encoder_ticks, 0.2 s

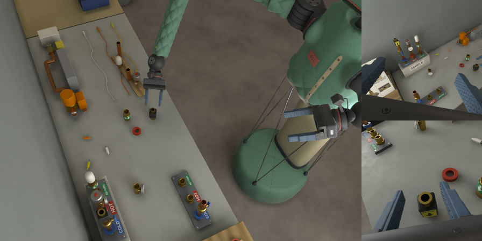R joints 95 60 -133 100 16 19 -123, 775 -317 111, 41 76 -50, 88 -48 0, 56. L joints 4 109 24 144 -108 37 34, 567 258 661, 82 -42 -38, -55 -75 -38, 110. Torso joints 781. Base. Camera 1135 555 1523, -27 -44 -86, -90 43 6
3134,2734,530,3188,2228,2265,654,56,2091,3287,2322,3687,817,2471,2429,110,781,0,0,2048

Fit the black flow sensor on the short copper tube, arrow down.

3118,2731,541,3182,2230,2264,648,56,2091,3287,2322,3686,817,2471,2429,110,781,0,0,2048
